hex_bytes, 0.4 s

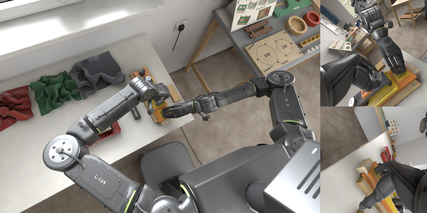R 190 813 209, -22 92 33, -88 -3 -48, 81, tips 12 -10 103, 18 92 103, 4 89 105, -11 90 102, -24 88 86. L 109 719 242, 0 100 -1, -90 0 -43, 18, tips 12 -23 104, 18 -54 106, 3 -52 105, -10 -46 102, -23 -48 92. Base. Camera 866, 14 95 27, 99 -15 0

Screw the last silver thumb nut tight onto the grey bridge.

8008008008008008000008008008008008008008008008008008008008008008008007F780E800800800F60800800800800800800800800800800800800800800800800800800
